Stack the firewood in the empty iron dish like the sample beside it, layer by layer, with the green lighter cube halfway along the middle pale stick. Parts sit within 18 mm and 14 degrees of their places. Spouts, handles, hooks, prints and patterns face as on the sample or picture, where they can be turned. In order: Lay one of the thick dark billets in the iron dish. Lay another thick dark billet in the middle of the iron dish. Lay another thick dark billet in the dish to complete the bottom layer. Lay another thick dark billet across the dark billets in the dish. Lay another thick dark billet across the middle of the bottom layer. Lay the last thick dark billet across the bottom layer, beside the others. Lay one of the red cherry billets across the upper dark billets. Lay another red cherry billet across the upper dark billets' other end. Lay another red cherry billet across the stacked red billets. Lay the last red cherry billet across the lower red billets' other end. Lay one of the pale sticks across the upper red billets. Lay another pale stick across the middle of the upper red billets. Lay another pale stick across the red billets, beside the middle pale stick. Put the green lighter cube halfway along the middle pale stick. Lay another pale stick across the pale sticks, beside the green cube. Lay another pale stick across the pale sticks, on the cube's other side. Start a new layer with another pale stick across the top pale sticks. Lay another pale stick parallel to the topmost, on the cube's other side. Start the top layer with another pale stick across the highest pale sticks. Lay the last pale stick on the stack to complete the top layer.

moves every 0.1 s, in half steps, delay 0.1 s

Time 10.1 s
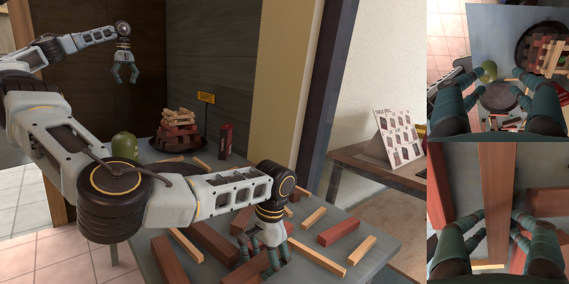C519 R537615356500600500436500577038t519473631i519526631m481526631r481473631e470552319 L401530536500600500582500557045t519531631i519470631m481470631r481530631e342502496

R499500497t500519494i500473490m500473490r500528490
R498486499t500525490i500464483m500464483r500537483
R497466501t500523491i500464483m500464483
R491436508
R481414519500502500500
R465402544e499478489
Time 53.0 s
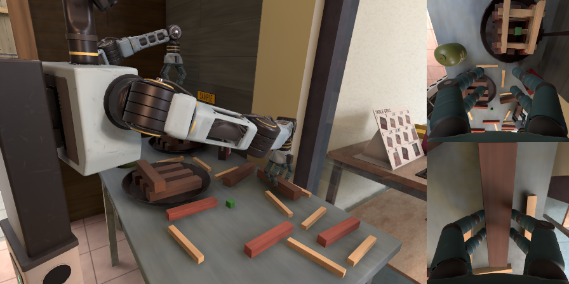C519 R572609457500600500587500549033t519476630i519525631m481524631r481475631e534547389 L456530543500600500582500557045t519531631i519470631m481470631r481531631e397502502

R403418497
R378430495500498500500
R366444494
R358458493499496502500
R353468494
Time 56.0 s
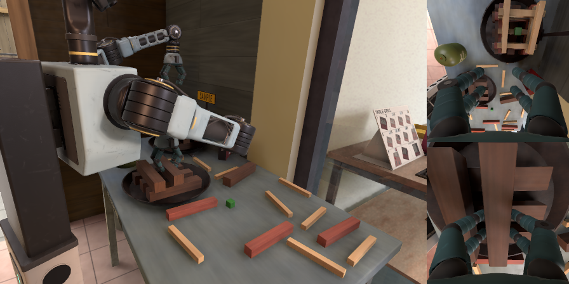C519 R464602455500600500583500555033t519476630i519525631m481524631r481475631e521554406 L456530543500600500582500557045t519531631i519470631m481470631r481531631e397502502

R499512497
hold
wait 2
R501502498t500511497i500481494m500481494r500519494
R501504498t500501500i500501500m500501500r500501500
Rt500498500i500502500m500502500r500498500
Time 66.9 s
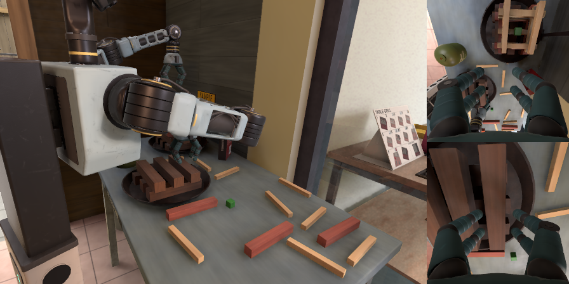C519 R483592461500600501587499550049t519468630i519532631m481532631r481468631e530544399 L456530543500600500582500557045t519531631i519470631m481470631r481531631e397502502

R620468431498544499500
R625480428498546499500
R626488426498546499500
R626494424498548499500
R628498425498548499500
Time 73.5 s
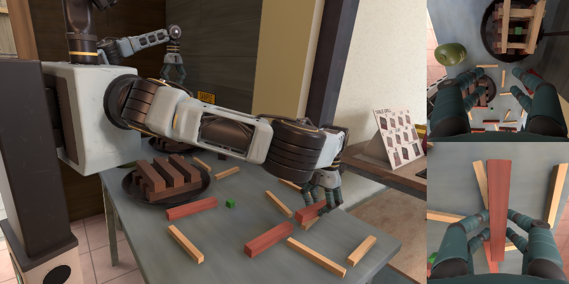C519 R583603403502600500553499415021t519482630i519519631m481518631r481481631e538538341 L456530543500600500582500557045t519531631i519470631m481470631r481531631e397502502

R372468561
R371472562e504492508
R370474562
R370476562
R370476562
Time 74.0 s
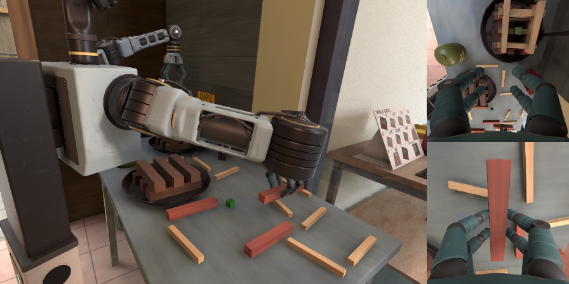C519 R558597415502600499553499415021t519482630i519519631m481518631r481481631e538537342 L456530543500600500582500557045t519531631i519470631m481470631r481531631e397502502

R370478562
R371478562501498503500
R371480562
R371482562
R370482562
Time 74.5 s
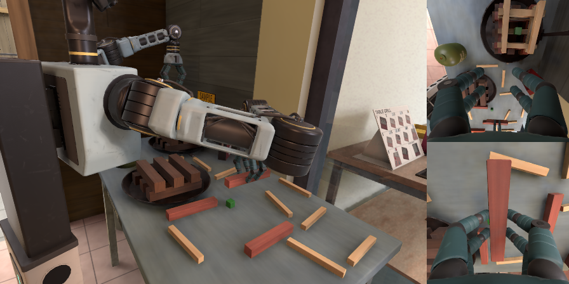C519 R532592429501600500554499416021t519482630i519519631m481518631r481481631e540540353 L456530543500600500582500557045t519531631i519470631m481470631r481531631e397502502

R370484562
R370484562
R371486562
R372486561e480512617
R372488561e474508618
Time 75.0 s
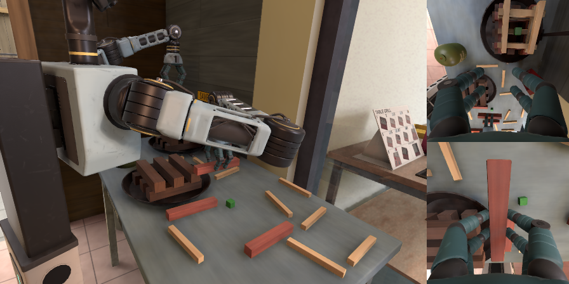C519 R506589442501600499554499416021t519482630i519519631m481518631r481481631e539545374 L456530543500600500582500557045t519531631i519470631m481470631r481531631e397502502

R370490560
R370492562e456494620
R370492562502498501500e448482620
R372494561
R372498561
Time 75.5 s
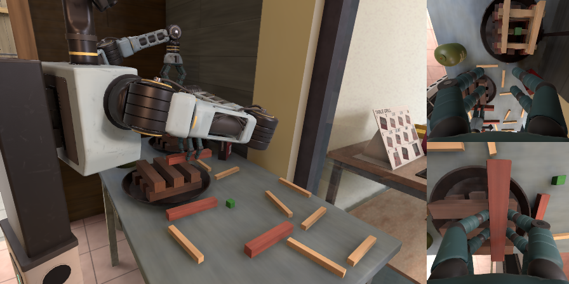C519 R480587455501600500554499416021t519482630i519519631m481518631r481481631e530544399 L456530543500600500582500557045t519531631i519470631m481470631r481531631e397502502

R375504559
R380510557
R400516546
R429520532
R459520518501498503500
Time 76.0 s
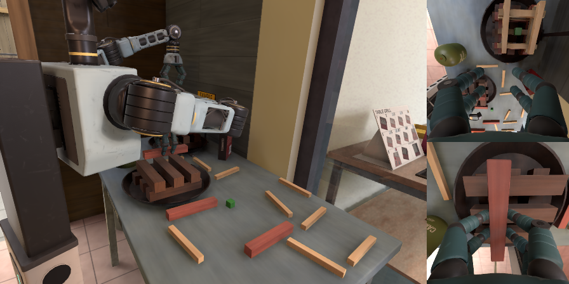C519 R458589466501600499555499416021t519482630i519519631m481518631r481481631e515543417 L456530543500600500582500557045t519531631i519470631m481470631r481531631e397502502

R481514509
hold
hold
hold
hold
hold
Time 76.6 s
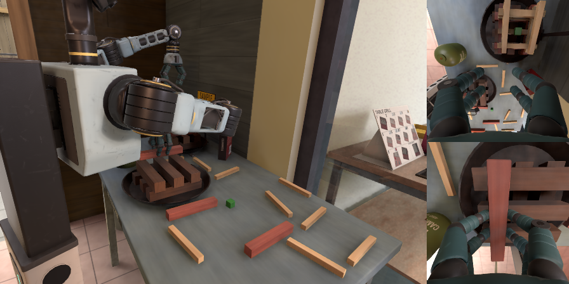C519 R455591467500600500555500417021t519482630i519519631m481518631r481481631e513544418 L456530543500600500582500557045t519531631i519470631m481470631r481531631e397502502

hold
R501502496
R502502494
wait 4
R500508500
R500516500500498500500t500521491i500465480
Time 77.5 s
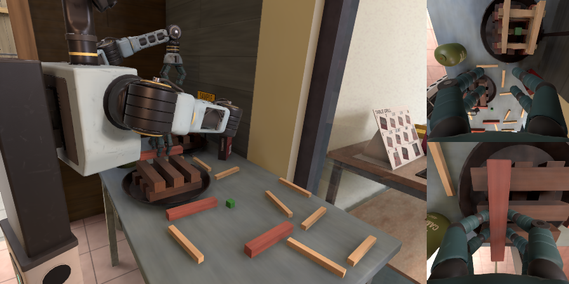C519 R456591467500600500555500417021t519482630i519519631m481518631r481481631e513544418 L456530543500600500582500557045t519531631i519470631m481470631r481531631e397502502

R498524499
R498528499
R499526497501498498500
R501520498
R501512498
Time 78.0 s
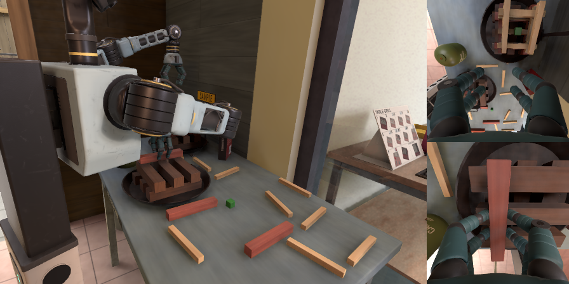C519 R456595467500600499556499417021t519482630i519519631m481518631r481481631e513546417 L456530543500600500582500557045t519531631i519470631m481470631r481531631e397502502

hold
hold
R499502497
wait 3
Rt500516494i500472486m500472486r500527487
R501504498t500506499i500490497m500490497r500510497
Rt500499500i500501500m500501500r500499500
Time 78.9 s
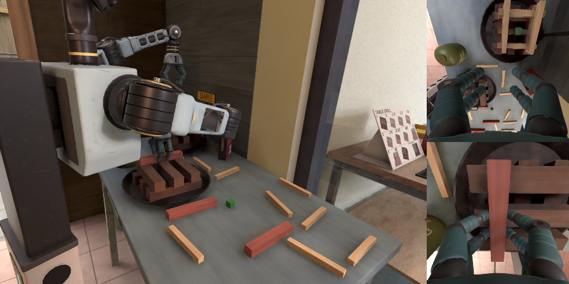C519 R456596467501600500557499418022t519481630i519519631m481518631r481481631e512546417 L456530543500600500582500557045t519531631i519470631m481470631r481531631e397502502

Rt500497500i500503500m500503500r500497500
Rt500496500i500505500m500505500r500495500
R501502498t500493500i500506500m500508500r500494500
R499488497t500495500m500506500
R501470496m500503500
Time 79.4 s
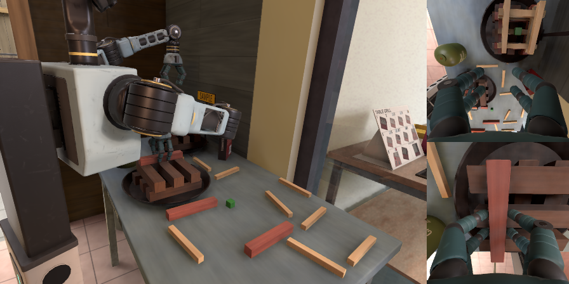C519 R456597467501600500557499418034t519475631i519525631m481525631r481475631e513546417 L456530543500600500582500557045t519531631i519470631m481470631r481531631e397502502

R509446492r500499500
R523428486
R552424474e548446475
R579426462e567446454
R602438450
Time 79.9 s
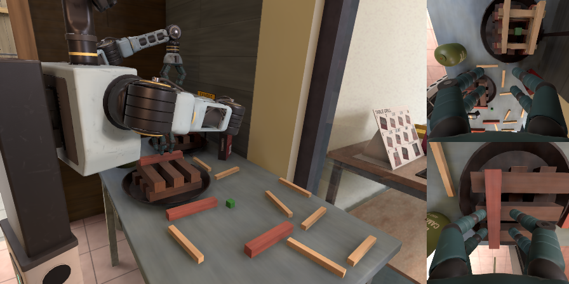C519 R460585465501600500557500418038t519473631i519527631m481527631r481473631e519539414 L456530543500600500582500557045t519531631i519470631m481470631r481531631e397502502

R616450444e583458417
R624464440e584460400
R626472439e575464394
R629480438
R629486438
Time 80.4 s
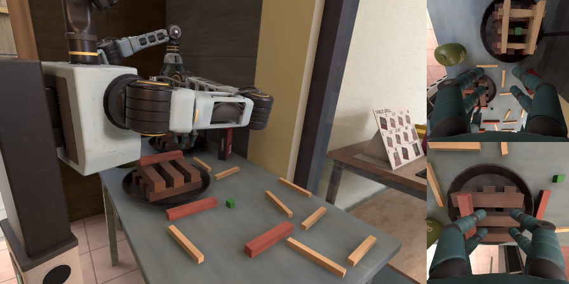C519 R484575454500600501557500418038t519473631i519527631m481527631r481473631e535532395 L456530543500600500582500557045t519531631i519470631m481470631r481531631e397502502

R630490438
R630494438
R630498438
R631502436
R629506436
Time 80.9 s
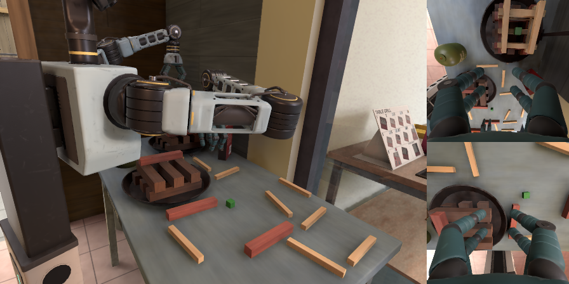C519 R510573442500600500557500418038t519473631i519527631m481527631r481473631e542531371 L456530543500600500582500557045t519531631i519470631m481470631r481531631e397502502

R629510438
R629512438
R629516438
R629520438
R626524439
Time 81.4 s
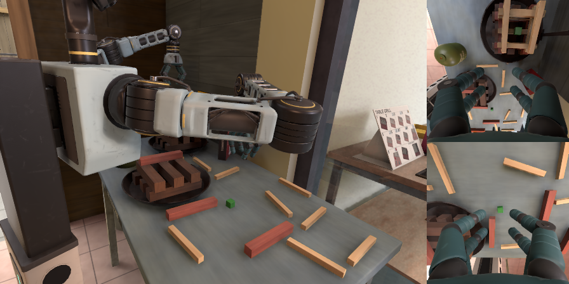C519 R537575429500600500557500418038t519473631i519527631m481527631r481473631e541531352 L456530543500600500582500557045t519531631i519470631m481470631r481531631e397502502

R618532443
R607538447
R579538462
R552536474
R525526487
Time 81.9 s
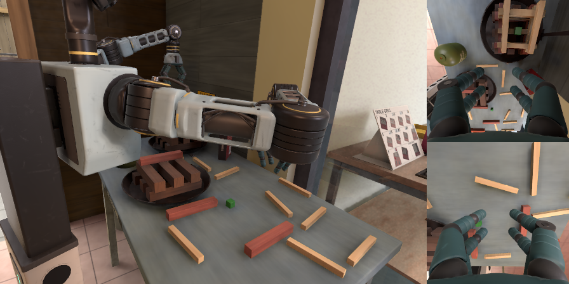C519 R558582419500600500557500418038t519473631i519527631m481527631r481473631e540532345 L456530543500600500582500557045t519531631i519470631m481470631r481531631e397502502

hold
hold
R498502499500500500500
hold
hold
B500502497
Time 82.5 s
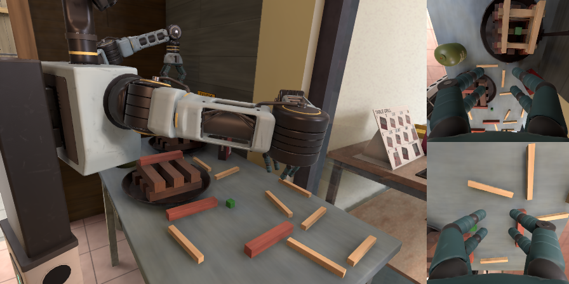C519 R561584418500600500557500418038t519473631i519527631m481527631r481473631e539532345 L456530543500600500582500557045t519531631i519470631m481470631r481531631e397501502

B499506487
B498513473
B497520459
B497526447
B496530437
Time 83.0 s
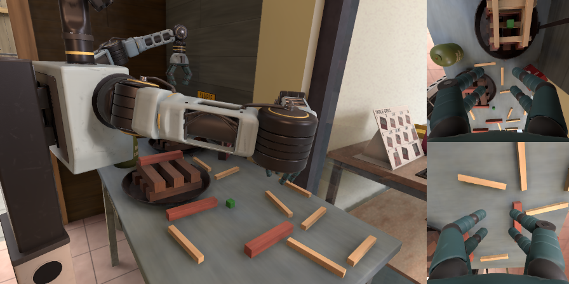C519 R556584406500600500547500412038t519473631i519527631m481527631r481473631e527532335 L467530542500600500588500547045t519531631i519470631m481470631r481531631e403501508

B496533430
B496535427
B497536426
B497535427
B496533432
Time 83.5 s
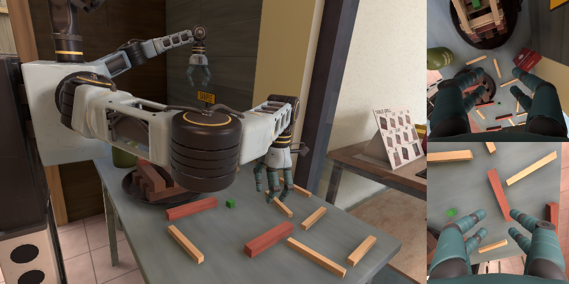C519 R541584380500600500522500402038t519473631i519527631m481527631r481473631e494532320 L491530535500600500598500522045t519531631i519470631m481470631r481531631e421501519

B496529440
B497524450
B498518462
R501502498 B499511475
hold
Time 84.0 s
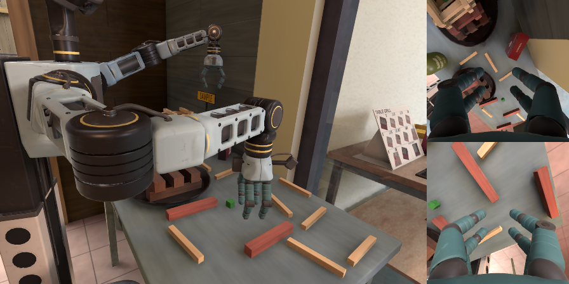C519 R528584366500600500505500400038t519473631i519527631m481527631r481473631e472532314 L505530527500600500600500505045t519531631i519470631m481470631r481531631e434501523

hold
hold
hold
hold
R503504505500496500500 L495508488500504500500t500499500r500499500
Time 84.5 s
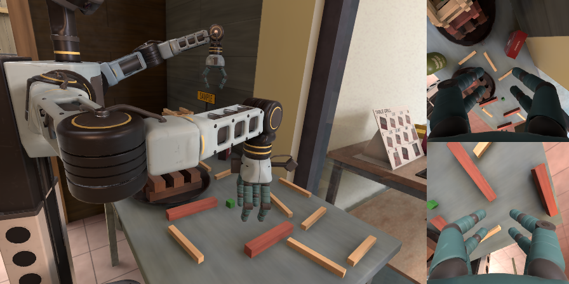C519 R529584365500600500505500400038t519473631i519527631m481527631r481473631e472532314 L506530526500600500600500505045t519531631i519470631m481470631r481531631e434501523

R509512511500490500500 L494518471500508500500t500494499i500508499m500508499r500491498
R523522522500478500500 L491534443500516500500t500496500i500503500m500503500r500496500
R534532532500468500500 L488550417500522500500t500493498i500511498m500511498r500489497
R546540542501458498500 L485562395500528500500t500500501i500499500m500499500r500501500
R550548547501454498500 L483570381500532500500t500501501i500498501m500498501
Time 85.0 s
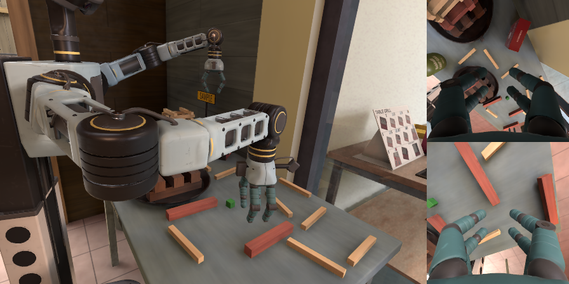C519 R534588370500600500520500402038t519473631i519527631m481527631r481473631e477534319 L504537515500600501600500494031t519524630i519477630m481477630r481522630e432504526

R552552550501452498500 L482574375498534499500
R552556550501450498500 L481574373497536501500t500501500
R550560547501452498500 L481576373497536501500
R547562544501456498500 L481576373497536501500
R537556535501466498500 L482578371498534499500
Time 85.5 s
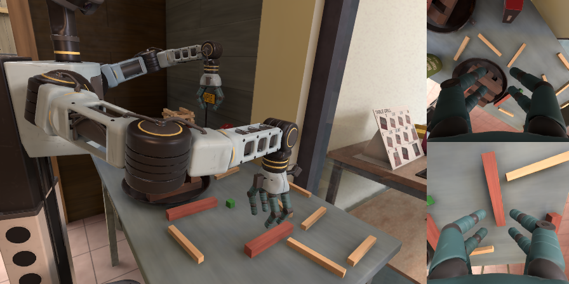C519 R545600379499600500551500414038t519473631i519527631m481527631r481473631e485539332 L501552490500600501595500470037t519527631i519473631m481473631r481526630e435509526

R524546524501476498500 L482578371498534499500e540518466
R511530512 L481578373498534499500e544518459
L481580373498536499500e546520454
L483580373498536499500
L483582373498536499500
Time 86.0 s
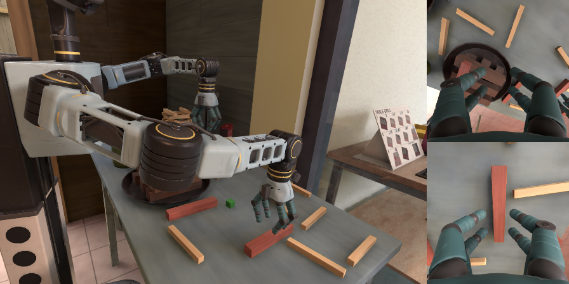C519 R548606382500600500560500420038t519473631i519527631m481527631r481473631e487541337 L498568464500600501585500448038t519527631i519473631m481473631r481526631e444513517

L482580375498534499500
L482582375498534499500
L482582377498534499500
L484584378498534499500
L483588379498534499500
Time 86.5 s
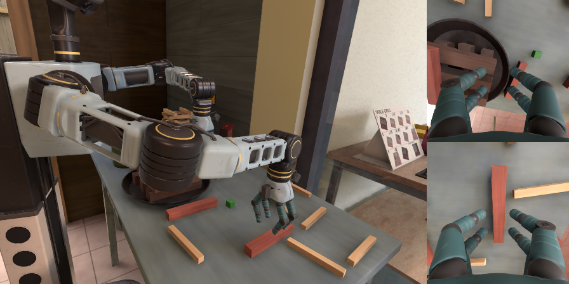C519 R548605382500600500560500420038t519473631i519527631m481527631r481473631e487541337 L495584439500600500570501429038t519527631i519473631m481473631r481526631e453520502

L485590382498532499500
L485590388499530497500
L485586399499528497500
L488574425499520497500
L492558451499514497500
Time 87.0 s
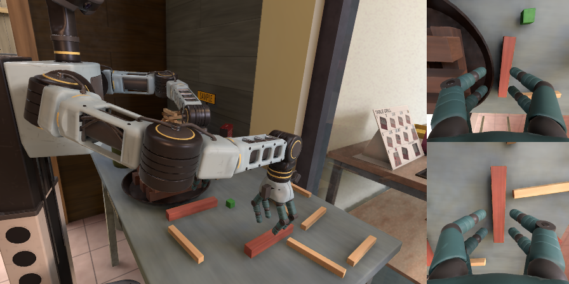C519 R548606382500600500560500420038t519473631i519527631m481527631r481473631e487541337 L492601417499600500555500416038t519527631i519473631m481473631r481526631e458530484

L496536478
hold
hold
hold
hold
hold
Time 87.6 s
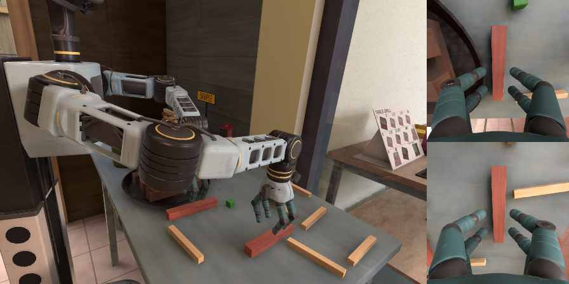C519 R548606382500600500560500420038t519473631i519527631m481527631r481473631e487541337 L492605414500600500552500415038t519527631i519473631m481473631r481526631e458532481

hold
R497500503
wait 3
L498514499t500499500i500502500m500502500
L498530499t500495499i500507499m500507499r500495500
L499548497t500499500i500501500m500501500r500501501
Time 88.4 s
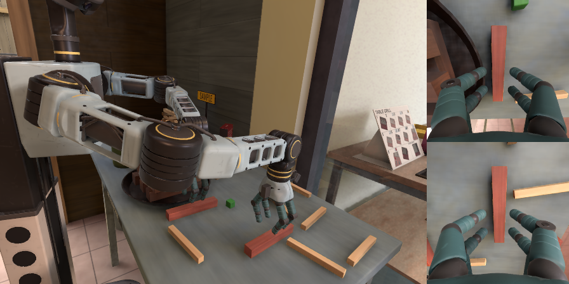C519 R548605383500600500560500420038t519473631i519527631m481527631r481473631e487541337 L492607414500600500552500415034t519525631i519475631m481475631r481526631e458533480

L499560497r500500501
L498556499500502500500t500501500
L497544501
L497526501
Lm500495501
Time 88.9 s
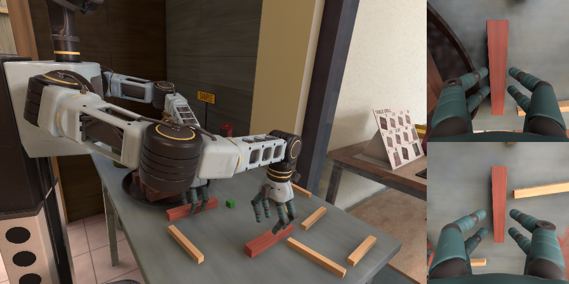C519 R548605382500600500560500420038t519473631i519527631m481527631r481473631e487541337 L492616413500600500551500414032t519525631i519477631m481479630r481526631e458538478

hold
L496508505i500496501m500492502
Lm500491502
Li500495501m500490502
Lt500495500i500503500m500501501r500494499
L496508505i500504500m500502501
L496508505t500495500m500502501r500494500
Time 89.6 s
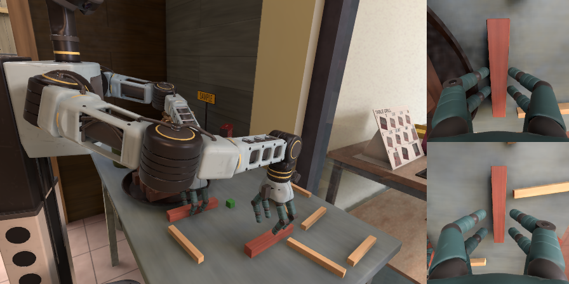C519 R548606382500600500560500420038t519473631i519527631m481527631r481473631e487541337 L492617414499600500551501414026t519522631i519480631m481482630r481523631e458538477

Lt500501500i500504500m500497501r500501500
L497508503t500495499i500506499m500505499r500492498
Lt500485495i500520492m500518493r500477491
Lt500477490i500531484m500530485r500465483
Lt500476489i500533482m500532483r500464481
L497500503
L497486503
L496462505
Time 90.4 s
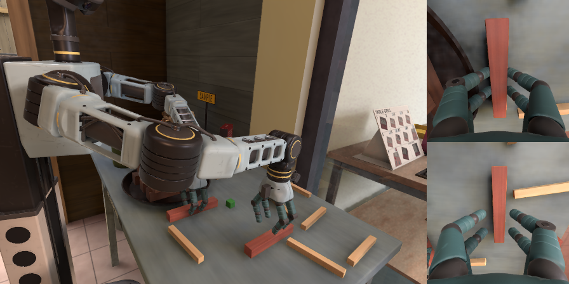C519 R548606383500600500560500420038t519473631i519527631m481527631r481473631e487541337 L492617414499600500551500414021t519519630i519482630m481484630r481521631e458538478

L493432508t500478490m500532482
L484408518500498500500
L473394533500498500500
L460396553
L448406572500498500500
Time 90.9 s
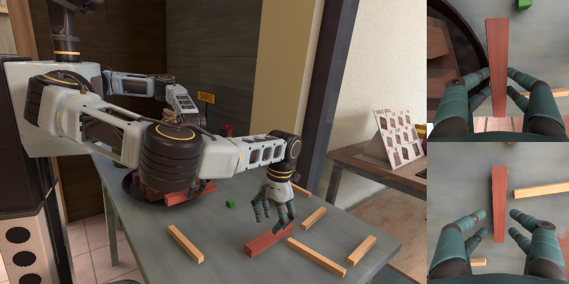C519 R548606382500600500560500420038t519473631i519527631m481527631r481473631e487541337 L489599418500600500552500415021t519519630i519482630m481483630r481521631e458528487

L437424587500496500500
L430444597
L427468601501496503500
L430490596501496503500e453482596
L442508578501496503500e458488575
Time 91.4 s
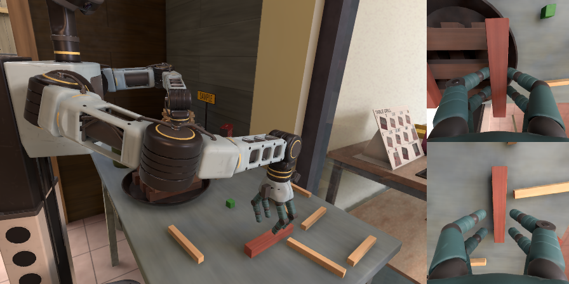C519 R548605383500600500560500420038t519473631i519527631m481527631r481473631e487541337 L476588437501600499554499416021t519519630i519482630m481483630r481521631e451521508

L460520555
L476522530
L488516513
hold
hold
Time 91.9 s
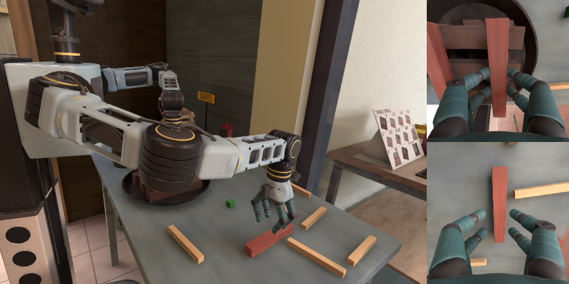C519 R548605383500600500560500420038t519473631i519527631m481527631r481473631e487542337 L471591444500600499555500417021t519519630i519482630m481483630r481521631e447521515

L497502501
hold
R500502500
R501514498 L498508499500502500500
R503528499 L500514500500506500500
R501546498 L500522500
R503558499 L500524500
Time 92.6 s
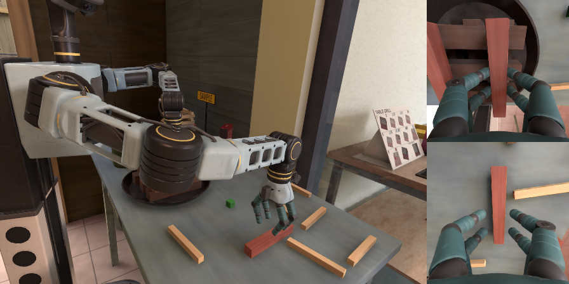C519 R548608382500600500560500420038t519473631i519527631m481527631r481473631e487543338 L471593444500600500554500416021t519519630i519482630m481483630r481521631e447522515

R500556500 L498522499500502500500
R498544499 L498518499
R496526499 L498512499
R498514499
hold
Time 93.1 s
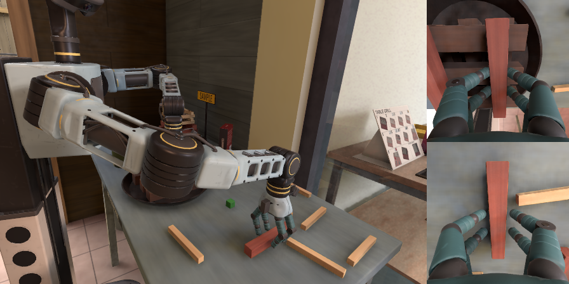C519 R549617382500600500560500420038t519473631i519527631m481527631r481473631e487546339 L471596444500600500553500415021t519519630i519482630m481483630r481521631e448523514

hold
hold
hold
Rt500504500i500495500m500494500r500505500 L496508501t500489496i500518492m500518492r500481493
R497502501 L496510501t500499500i500499500m500501500r500501500
Rt500504500i500495500m500494500r500505500 Lt500502500i500498500m500498500r500502500
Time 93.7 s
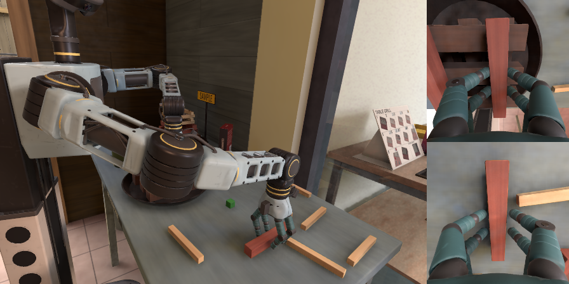C519 R549617382500600500560500420032t519476631i519524631m481523631r481476631e487546340 L471596444499600500553500415023t519520630i519481630m481483630r481522631e448523514

Rt500504500i500495500m500494500r500505500 Lt500504500i500496500m500496500r500504500
Rt500504500i500495500m500494500r500505500 L498508499t500505500i500493500m500493500r500505500
Rt500504500i500495500m500499500r500500501 L498502499t500505500i500493500m500492501
Rt500503499i500494498m500492497r500507498 L498486499i500496500m500494501r500502500
R498498499t500512496i500480492m500478491r500521492 L497470503
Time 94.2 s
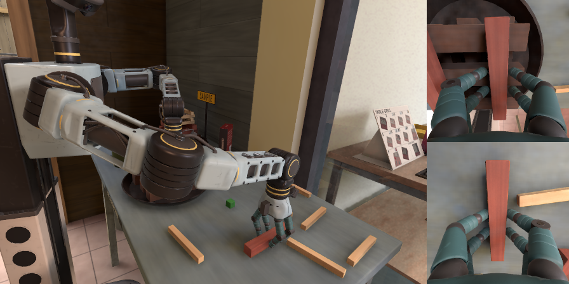C519 R549617382500600500560500420025t519479631i519520632m481520632r481479632e487546339 L471596444500600500553500415037t519527631i519474631m481475631r481527631e448523514

R498486499t500521490i500468483m500467482r500533483 L495448515
R496470501t500523489i500466481m500465480r500536480 L494432534
R482450511498494499500 L489422562
R463438524498484499500 L483420587
R434432542500472500500 L481424609
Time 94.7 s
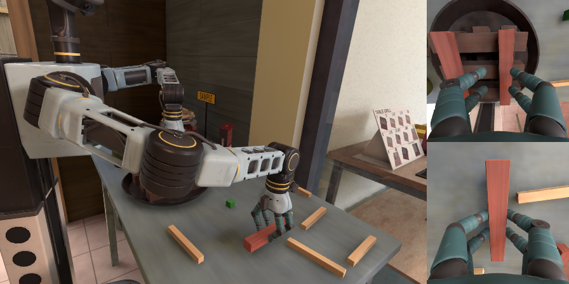C519 R547611383500600500562499422021t519481630i519518631m481518631r481481631e487544337 L470583452500600499553500415037t519527630i519474631m481473631r481527631e441517522

R413432559500462500500m500465480e491468470 L479428619
R395436568500454500500e493474477 L478432625
R387442572499450502500e496478486 L477436627
R382450574499450502500 L476442629
R382454574499450502500 L478446631
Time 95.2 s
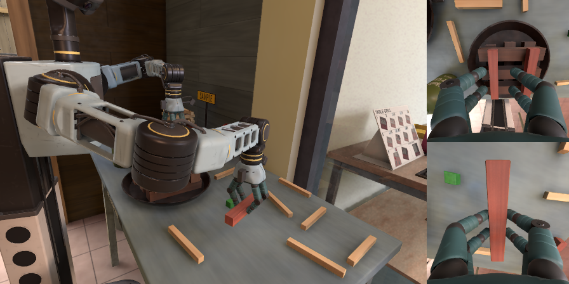C519 R527598397501600500583499444021t519481630i519518631m481518631r481481631e485539333 L467569477500600499553499415037t519527630i519474631m481473631r481527631e420514538

R382458576501450503500 L477448633
R382460576501448503500 L477450633
R380464576501448503500 L477454635
R380466576499448502500 L477458635
R382466574499448502500 L476462637
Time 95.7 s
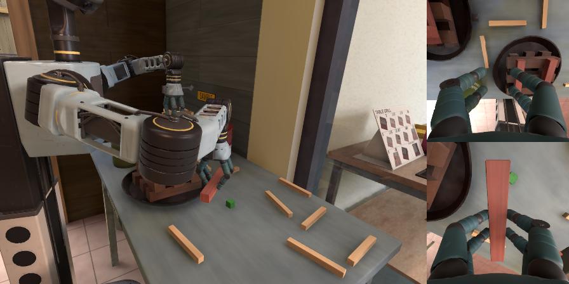C519 R504590412501600500597499476021t519481630i519518631m481518631r481481631e488538338 L463559504500600499553499415037t519527630i519474631m481473631r481527631e399517545

R382468574499448502500 L476466637
R382472576499448502500 L476478631
R382474576501448503500 L479490619
R382476576501448503500 L485504589
R382478574502448501500 L488516559
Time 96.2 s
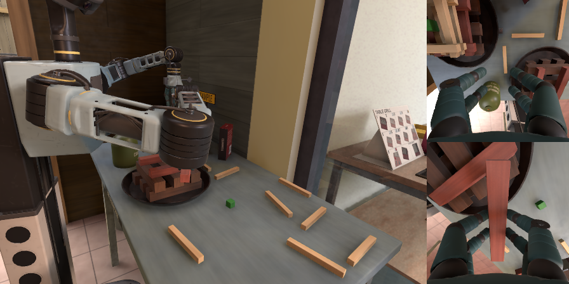C519 R481584428501600500599499513021t519481630i519518631m481518631r481481631e493538353 L459554529500600499553499415037t519527630i519474631m481473631r481527631e388521546

R382482574500448500500 L493516529
R383486572500450500500
R386494569499452502500
R396504564501456503500
R420514548501466503500
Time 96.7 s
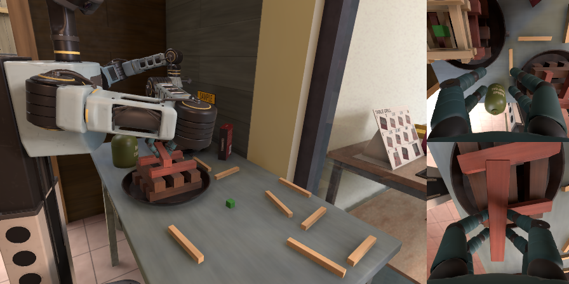C519 R458581443501600499589500546021t519481630i519518631m481518631r481481631e493537377 L458556533500600499553500415037t519527630i519474631m481473631r481527631e386522546

R446520531502476501500
R470516516
hold
hold
hold
